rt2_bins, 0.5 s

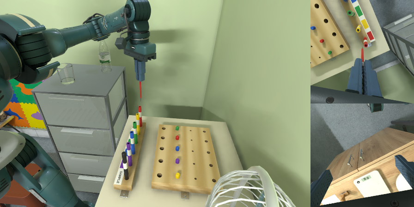R 306 -295 312, 0 0 -100, 0 100 0, 110. L 305 408 222, 1 0 -100, -92 40 -1, 4. Base. Camera 568 -106 483, -31 78 -54, 93 38 2

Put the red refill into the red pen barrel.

0 128 128 128 128 128 128 0 124 130 116 128 128 128 255 128 128 128
